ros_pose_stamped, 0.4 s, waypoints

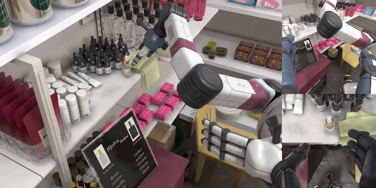R 517 -573 115, 41 -36 -84, -66 -75 0, 77, tips 0 -49 145, 23 45 147, 0 45 147, -23 45 147. L 462 32 284, -3 -97 -25, -100 4 -2, 126, tips 0 76 145, 23 -74 147, 0 -74 147, -23 -74 147. Camera 779 403 737, -20 -75 -63, -96 27 -1
right_pose: {position: {x: 0.5169, y: -0.5729, z: 0.1148}, orientation: {x: 0.896, y: -0.340, z: 0.266, w: 0.101}}
right_gripper: {position: 0.0767}
right_thumb: {thumb_x: 0.0000, thumb_y: -0.0494, thumb_z: 0.1452}
right_index: {index_x: 0.0230, index_y: 0.0449, index_z: 0.1466}
right_middle: {middle_x: 0.0000, middle_y: 0.0450, middle_z: 0.1466}
right_ring: {ring_x: -0.0230, ring_y: 0.0450, ring_z: 0.1466}
left_pose: {position: {x: 0.4621, y: 0.0324, z: 0.2839}, orientation: {x: 0.542, y: -0.576, z: 0.430, w: 0.434}}
left_gripper: {position: 0.1261}
left_thumb: {thumb_x: 0.0000, thumb_y: 0.0757, thumb_z: 0.1449}
left_index: {index_x: 0.0230, index_y: -0.0741, index_z: 0.1465}
left_middle: {middle_x: 0.0000, middle_y: -0.0741, middle_z: 0.1465}
left_ring: {ring_x: -0.0230, ring_y: -0.0741, ring_z: 0.1465}

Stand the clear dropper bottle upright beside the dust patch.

right_pose: {position: {x: 0.5226, y: -0.5780, z: 0.1097}, orientation: {x: 0.889, y: -0.359, z: 0.263, w: 0.107}}
right_gripper: {position: 0.0754}
right_thumb: {thumb_x: 0.0000, thumb_y: -0.0474, thumb_z: 0.1452}
right_index: {index_x: 0.0230, index_y: 0.0459, index_z: 0.1465}
right_middle: {middle_x: 0.0000, middle_y: 0.0459, middle_z: 0.1465}
right_ring: {ring_x: -0.0230, ring_y: 0.0459, ring_z: 0.1465}
left_pose: {position: {x: 0.4616, y: 0.0325, z: 0.2843}, orientation: {x: 0.542, y: -0.577, z: 0.430, w: 0.434}}
